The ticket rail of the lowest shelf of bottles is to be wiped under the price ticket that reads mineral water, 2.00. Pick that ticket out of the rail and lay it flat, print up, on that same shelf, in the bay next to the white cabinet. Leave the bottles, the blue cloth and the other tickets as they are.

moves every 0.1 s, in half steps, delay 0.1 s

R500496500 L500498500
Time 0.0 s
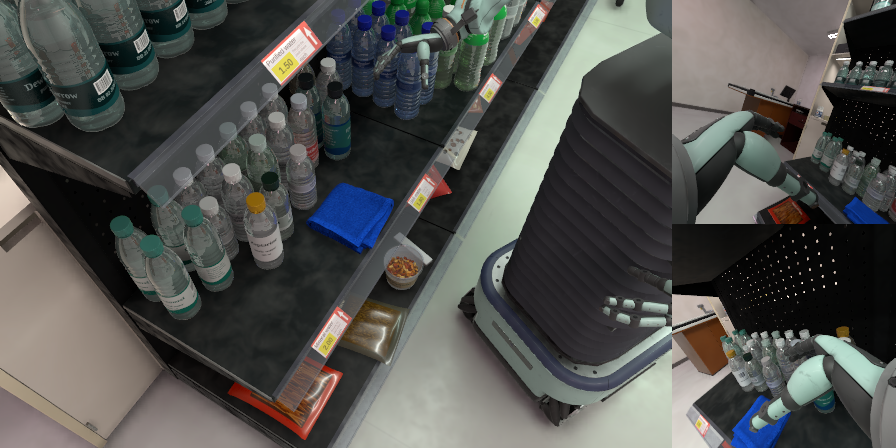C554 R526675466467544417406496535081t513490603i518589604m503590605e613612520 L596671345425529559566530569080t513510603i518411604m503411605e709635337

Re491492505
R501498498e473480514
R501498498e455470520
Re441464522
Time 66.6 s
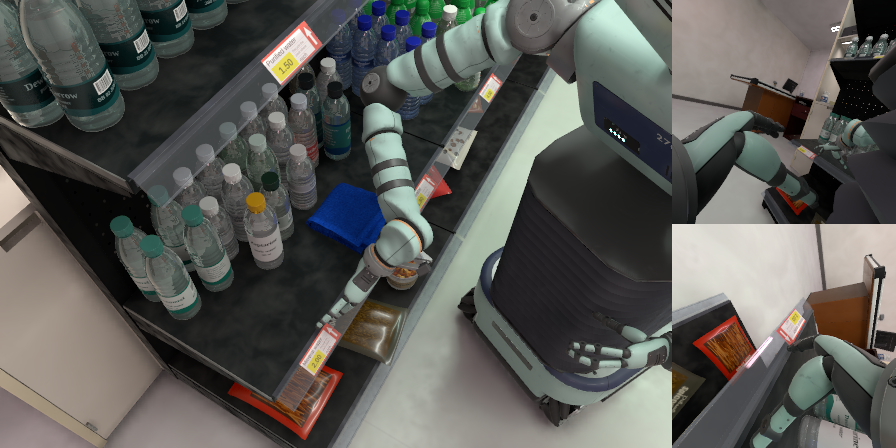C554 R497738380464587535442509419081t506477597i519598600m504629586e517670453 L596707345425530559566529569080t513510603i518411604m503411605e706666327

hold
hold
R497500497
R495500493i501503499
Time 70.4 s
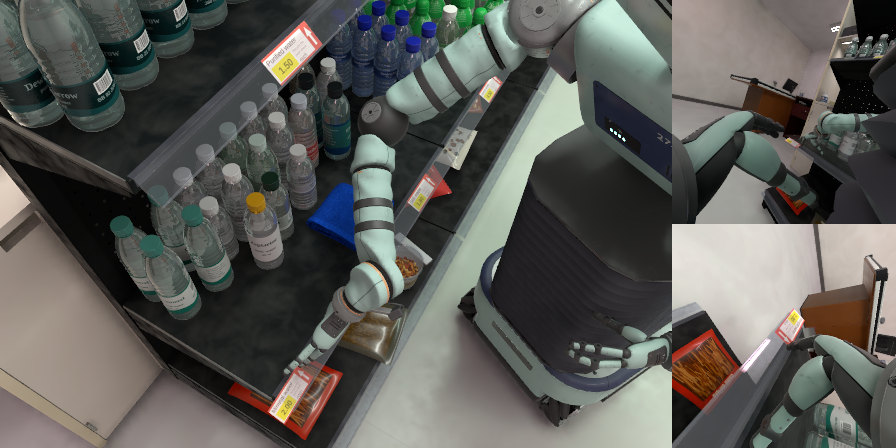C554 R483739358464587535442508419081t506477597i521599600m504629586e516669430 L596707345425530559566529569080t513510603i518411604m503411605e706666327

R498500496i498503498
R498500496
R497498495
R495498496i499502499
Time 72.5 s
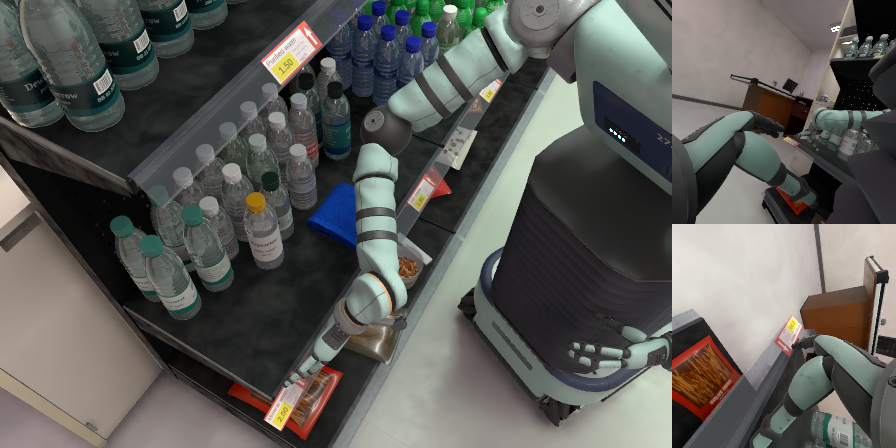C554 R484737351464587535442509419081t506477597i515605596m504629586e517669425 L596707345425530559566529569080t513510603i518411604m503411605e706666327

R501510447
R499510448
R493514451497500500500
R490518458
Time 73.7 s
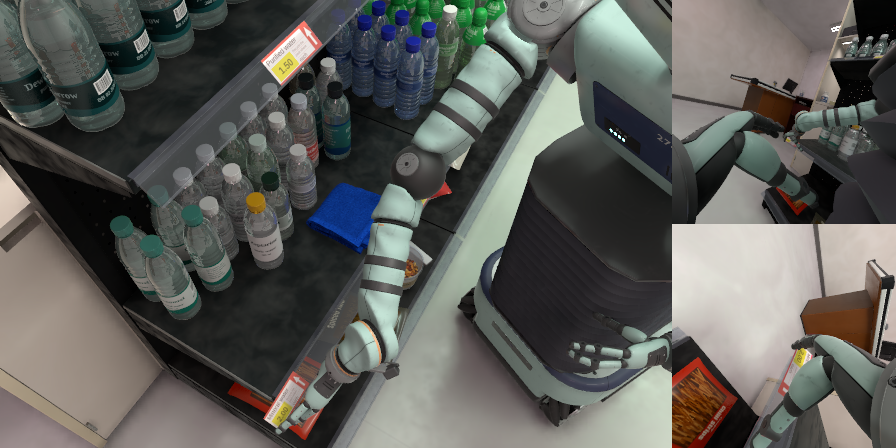C554 R480746334464587534443508418081t506477597i515605596m504629586e529669400 L596707345425530559566529569080t513510603i518411604m503411605e706666327

hold
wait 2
R502494504
hold
hold
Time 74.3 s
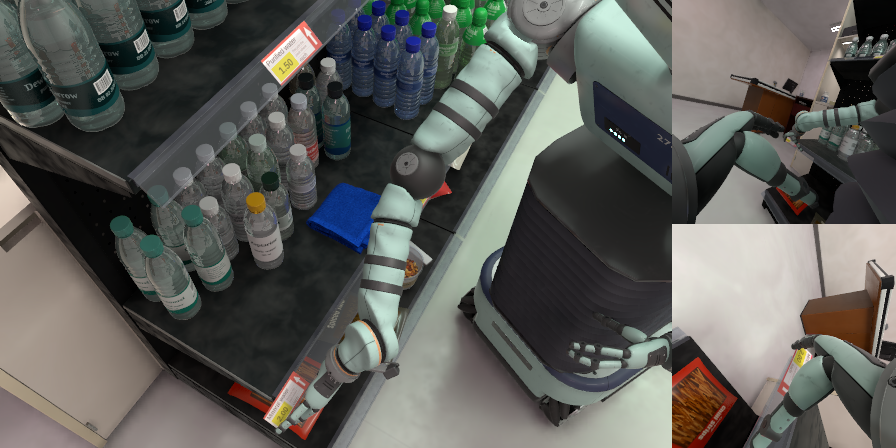C554 R480746334463587534443508418081t506477597i515605596m504629586e528669400 L596707345425530559566529569080t513510603i518411604m503411605e706666327

hold
R500498503
R499498504
R498496506503502500500
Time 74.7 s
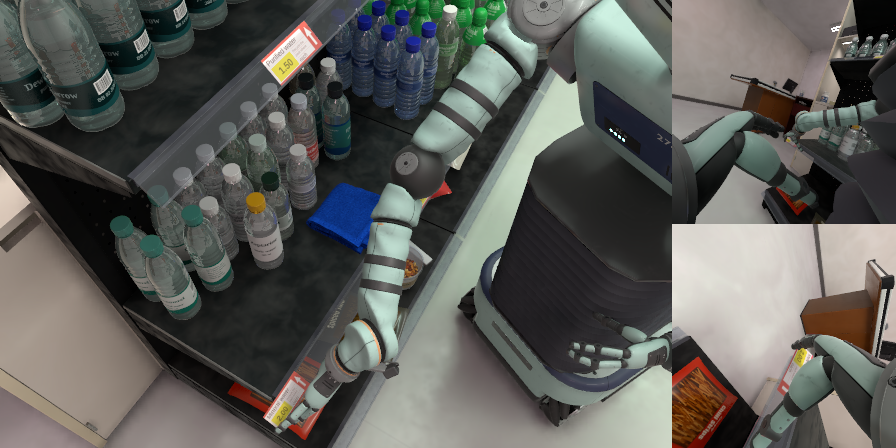C554 R480746334464587534443508418081t506477597i515605596m504629586e528669400 L596707345425530559566529569080t513510603i518411604m503411605e706666327

R497494507
R494490508
R491486511
R487484513
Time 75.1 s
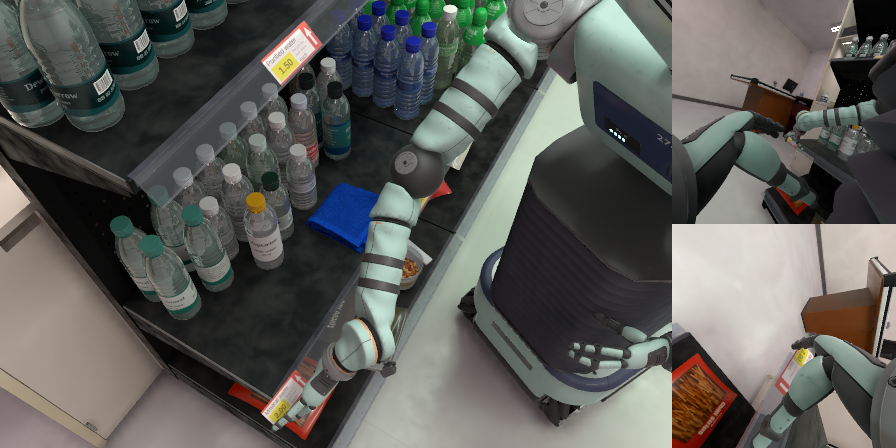C554 R478745335464586535442509419081t506477597i515605596m504629586e527668401 L596707345425530559566529569080t513510603i518411604m503411605e706666327

R484484513
R484484513
R484484513
R486486512
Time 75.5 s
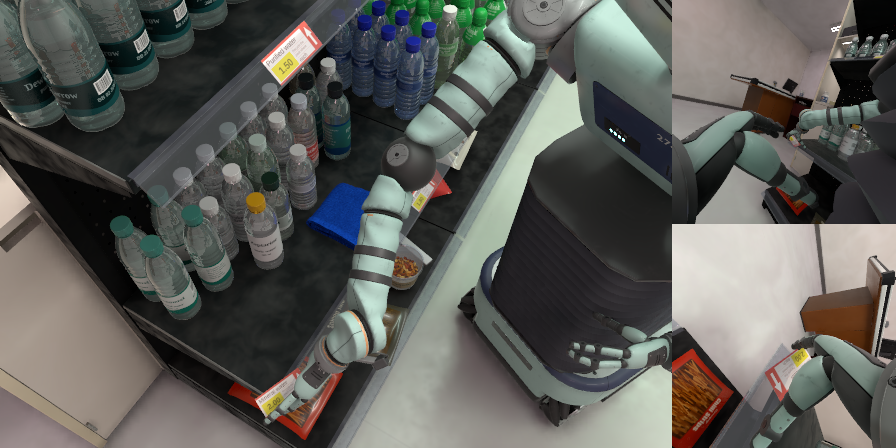C554 R475743337464586535442509419081t506477597i515605596m504629586e525667403 L596707345425530559566529569080t513510603i518411604m503411605e706666327

R491488508
R496492505
hold
hold
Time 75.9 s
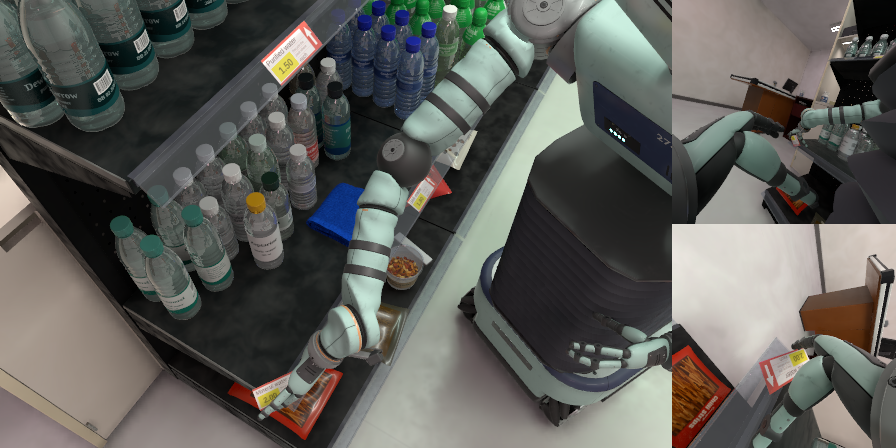C554 R473741339464586535442509419081t506477597i515605596m504629586e523667405 L596707345425530559566529569080t513510603i518411604m503411605e706666327

R496492505
R491488508
R488488511
R487486516
R489486520
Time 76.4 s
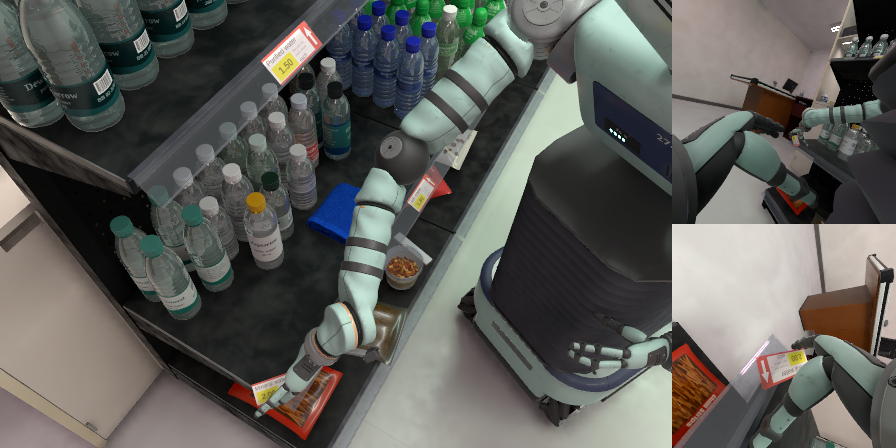C554 R471740340464586535442509419081t506477597i515605596m504629586e522666406 L596707345425530559566529569080t513510603i518411604m503411605e706666327

R491486524
R491488527e481492523
R495490529
R497490529
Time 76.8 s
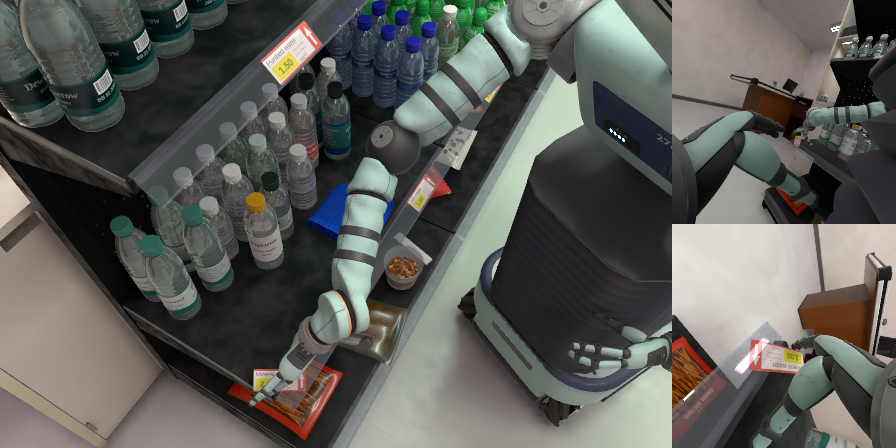C554 R469738344464586535442509419081t506477597i515605596m504629586e518665412 L596707345425530559566529569080t513510603i518411604m503411605e706666327

R500490528
R503490525
R504490521
R503494518
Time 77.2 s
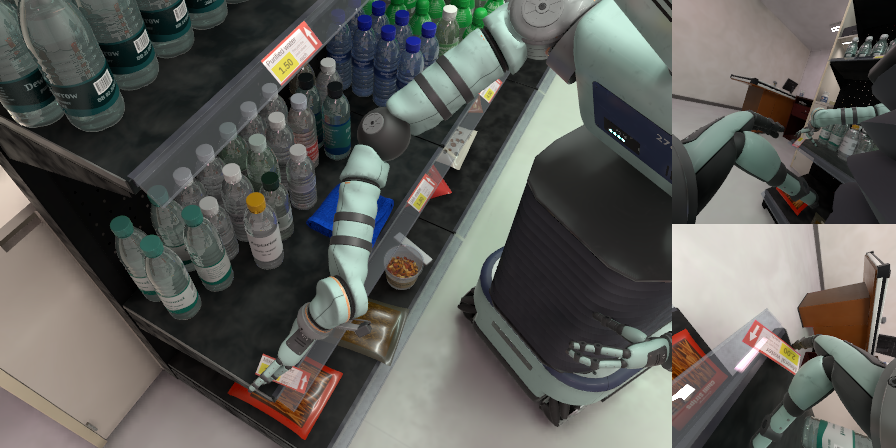C554 R469737350464586535442509419081t506477597i515605596m504629586e515664419 L596707345425530559566529569080t513510603i518411604m503411605e706666327

R503496513
R502494507
hold
hold
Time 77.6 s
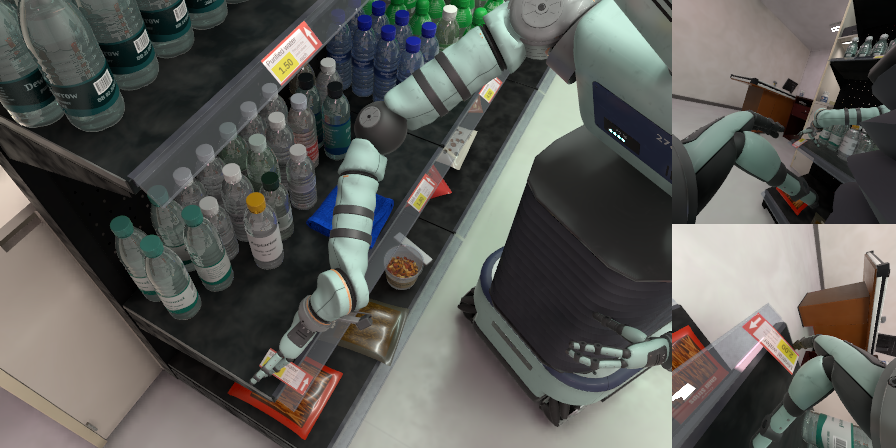C554 R469736352464586535442509419081t506477597i515605596m504629586e514664422 L596707345425530559566529569080t513510603i518411604m503411605e706666327

hold
hold
hold
R500498500
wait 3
R500496497497498500500
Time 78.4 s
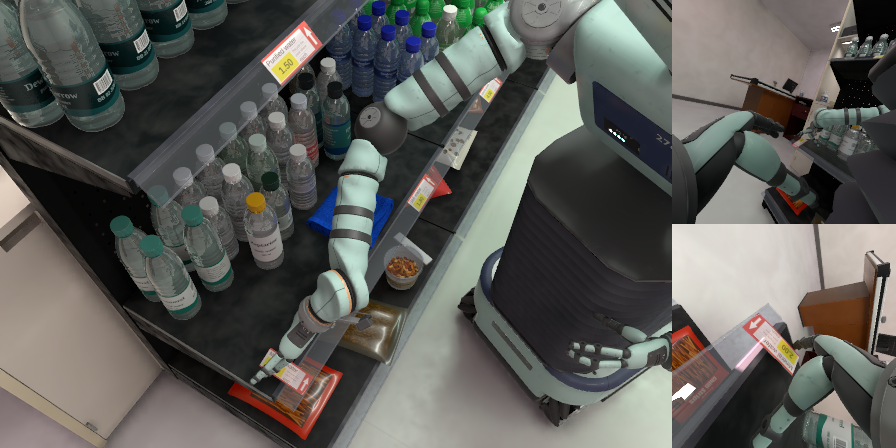C554 R469736352464586535442509419081t506477597i515605596m504629586e514665422 L596707345425530559566529569080t513510603i518411604m503411605e706666327

R495496493496494502500
R490494487495490503500
R485494480492486504500
R484494479491486505500
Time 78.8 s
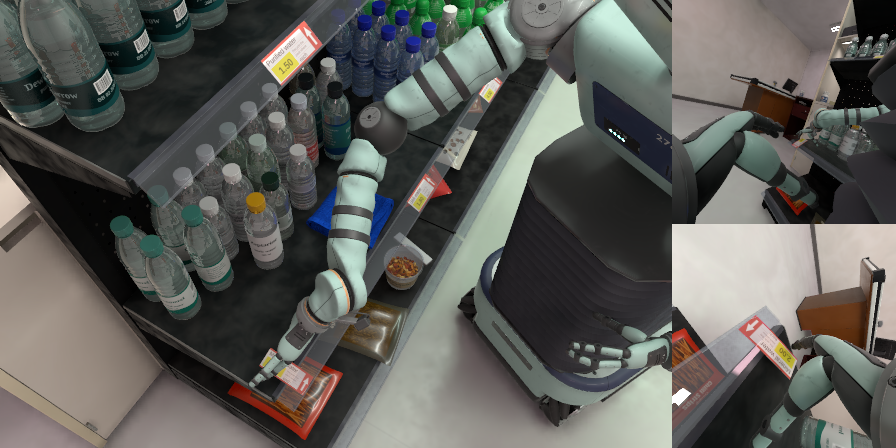C554 R468736350461587532445506416081t506477597i515605596m504629586e514664421 L596707345425530559566529569080t513510603i518411604m503411605e706666327

R484496482491486505500
R487496487492488504500
R492496491496492502500
hold
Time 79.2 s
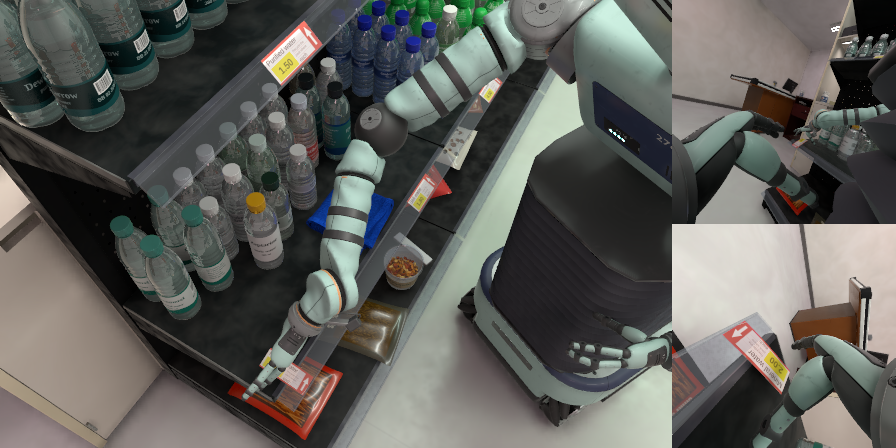C554 R464736346456587522454499411081t506477597i515605596m504629586e514664420 L596707345425530559566529569080t513510603i518411604m503411605e706666327

hold
hold
Rt507513507i503485508m500467518
Rm500462519
Rm500472514
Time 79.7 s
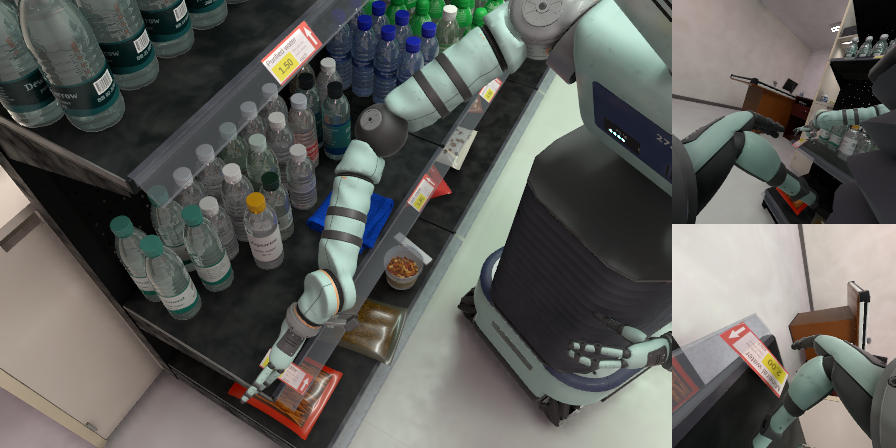C554 R463736345455587521455499410081t507478598i516602597m504623591e514664419 L596707345425530559566529569080t513510603i518411604m503411605e706666327

Rt502505502m500486504
Ri500498501
hold
hold
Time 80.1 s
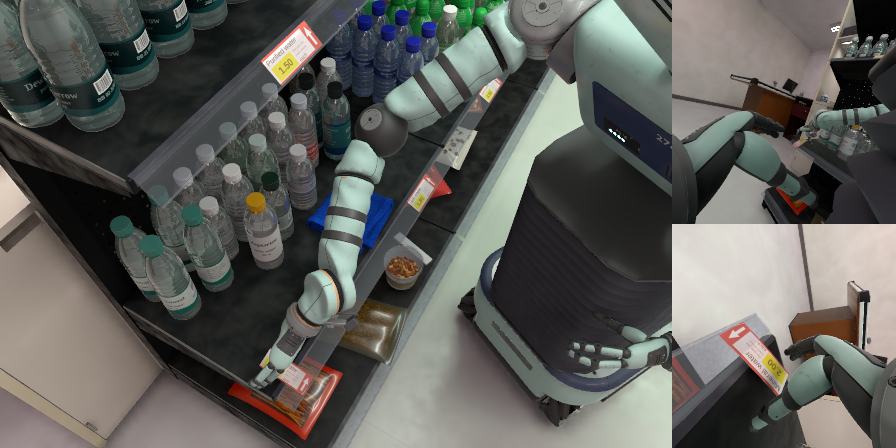C554 R463736345455587521455499410081t513490603i518590604m504591605e514664420 L596707345425530559566529569080t513510603i518411604m503411605e706666327

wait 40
R500496500t500508501i500493501m500496500
R500496500498500499500t500513501i500488501m500490500
R502496501497500497500t500515501i500485501m500488500
R500498503497502495500t500513500i500488500m499488500
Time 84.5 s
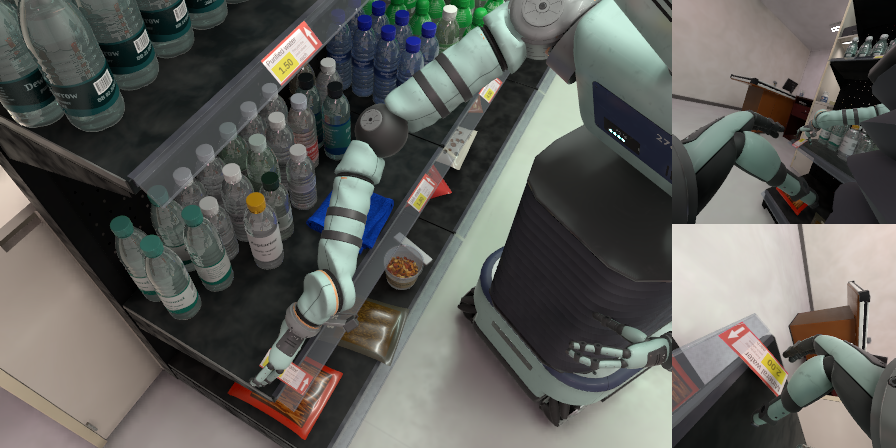C554 R463736345456587521455498411076t513496604i518583605m504586605e514663419 L596707345425530559566529569080t513510603i518411604m503411605e706666327

Rt500505500i500495500m499488500
R499498502498500496500t500504500i500496500m500495500
R499498502497500495500t500502500m500495500
R500498503t500506500i500496500m501500500
